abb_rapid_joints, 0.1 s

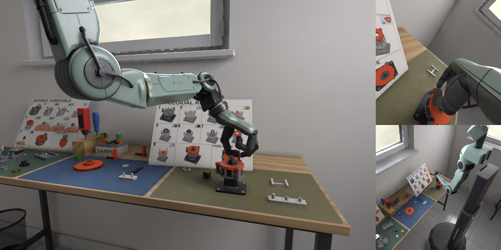R joints 18 7 85 -32 -73 61, 538 -249 871, 0 0 -100, 25 -97 0, 0, tips 22 44 129, 25 66 131, 8 53 78, -13 50 70. Torso joints 808. Base. Camera -147 -390 1096, 89 42 -17, 43 -90 -1
MoveAbsJ [18.3,7.1,85.3,-31.9,-73.0,61.4], vmax, fine, tool0;
g_MoveTo 0.0;
Set_thumb [22.0,44.2,128.5];
Set_index [24.7,65.7,131.0];
Set_middle [8.3,53.0,78.4];
Set_ring [-13.4,50.4,69.5];
Set_torso [808.1];
Set_base [0.0,0.0,0.0];

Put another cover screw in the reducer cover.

MoveAbsJ [18.3,7.1,84.8,-32.0,-72.6,61.6], vmax, fine, tool0;
Set_thumb [22.5,48.2,126.7];
Set_index [25.3,62.4,129.4];
Set_middle [8.3,53.1,78.4];
Set_ring [-13.3,50.5,69.5];
Set_base [0.1,0.0,0.0];
